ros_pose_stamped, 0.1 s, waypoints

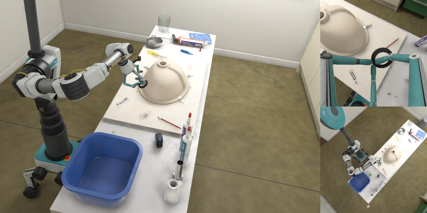R 581 107 242, 45 27 -85, 7 -96 -27, 9, tips 0 -11 166, 10 6 167, -9 5 167. Base. Camera 887 -1201 1228, -11 75 -65, 98 20 7
pose: {position: {x: 0.5806, y: 0.1066, z: 0.2418}, orientation: {x: -0.962, y: -0.005, z: -0.235, w: 0.140}}
gripper: {position: 0.0086}
thumb: {thumb_x: 0.0000, thumb_y: -0.0106, thumb_z: 0.1658}
index: {index_x: 0.0099, index_y: 0.0055, index_z: 0.1673}
middle: {middle_x: -0.0090, middle_y: 0.0047, middle_z: 0.1671}
base: {forward: 0.0000, left: 0.0000, turn_left: 0.000}

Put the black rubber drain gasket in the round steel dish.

pose: {position: {x: 0.5806, y: 0.1056, z: 0.2418}, orientation: {x: -0.963, y: -0.007, z: -0.233, w: 0.137}}
gripper: {position: 0.0000}
thumb: {thumb_x: 0.0000, thumb_y: -0.0101, thumb_z: 0.1660}
index: {index_x: 0.0038, index_y: 0.0039, index_z: 0.1650}
middle: {middle_x: -0.0033, middle_y: 0.0046, middle_z: 0.1650}
base: {forward: -0.0001, left: 0.0163, turn_left: 0.005}
